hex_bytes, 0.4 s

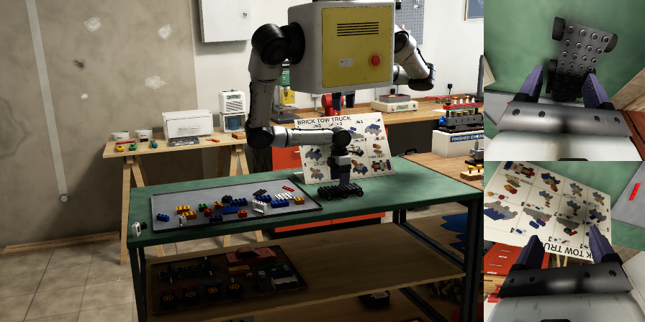R 426 294 1919, 0 100 0, -78 0 -62, 77. L 362 552 1699, 0 100 1, 26 0 -97, 68. Camera 1436, -1 26 97, 100 6 0

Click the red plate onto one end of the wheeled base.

7FBB29AB98068064802E544154780F7EE7F864B340
